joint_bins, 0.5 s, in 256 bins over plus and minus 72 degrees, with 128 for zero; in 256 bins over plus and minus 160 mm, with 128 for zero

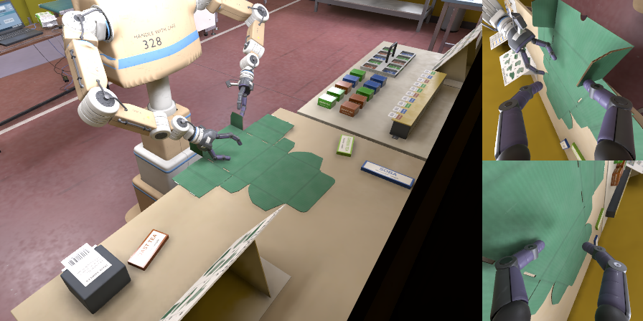R joints 61 30 -111 92 7 -20 71, 451 -44 46, 51 64 -57, 36 44 82, 62, tips 0 -38 146, 0 40 147. L joints 45 59 -87 116 -8 -8 52, 354 128 102, 38 -76 -53, -23 48 -85, 67, tips 0 43 146, 0 -41 147. Torso joints 608. Base. Camera 1100 -811 831, -48 60 -64, 79 62 -1

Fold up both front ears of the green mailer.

128 128 128 128 128 128 128 149 128 125 128 128 128 128 130 102 126 118 115 104 135 132 128 127 128 128 128 128 128 128 128 128
